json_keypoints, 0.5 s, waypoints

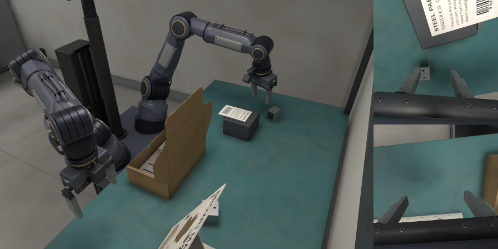R 341 -439 157, 0 0 -100, 0 100 0, 110. L 537 278 113, 5 18 -98, -93 37 2, 58. Base. Camera 800 -728 724, -42 69 -59, 86 50 -4
{"right": {"points": [341.2, -439.1, 277.4, 341.1, -504.0, 157.3, 341.1, -374.0, 157.4]}, "left": {"points": [531.2, 255.6, 231.0, 500.8, 292.4, 114.1, 573.4, 263.1, 112.3]}, "base": [0.0, 0.0, 0.000]}

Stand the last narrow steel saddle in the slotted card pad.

{"left": {"points": [561.7, 268.3, 219.4, 531.0, 303.7, 102.2, 606.4, 282.5, 102.2]}, "base": [0.1, -0.1, 0.000]}
